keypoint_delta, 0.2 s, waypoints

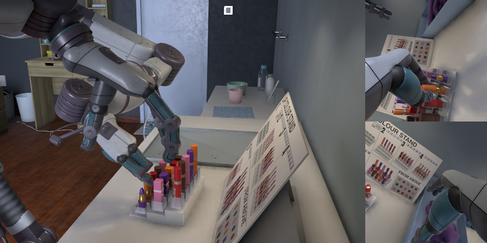R -88 209 550, 0 100 0, 97 0 -23, 119, tips 21 -14 152, 30 130 154, 6 130 155. L -90 382 784, 56 81 19, -53 17 83, 4, tips 22 -40 153, 24 -74 155, 9 -56 78. Base. Camera 462, 0 30 96, 100 0 0

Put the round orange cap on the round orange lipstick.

R500500500500500500500501500t500500500i500500500 L505504490494500514489505521t503482495i503518494m500500500 B500500500
